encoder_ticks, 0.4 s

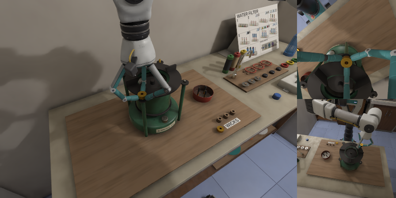R joints 110 5 -95 81 -74 89 -131, 480 145 1003, 0 0 -100, 90 43 0, 22, tips 0 -18 166, 15 8 167, -14 9 167. Torso joints 305. Camera 182 271 1322, 65 -32 -69, -48 -88 -5
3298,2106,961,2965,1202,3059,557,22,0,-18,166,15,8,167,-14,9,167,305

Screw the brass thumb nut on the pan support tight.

3335,2107,912,2970,1249,3016,1128,6,0,-8,161,4,2,160,-4,3,160,305
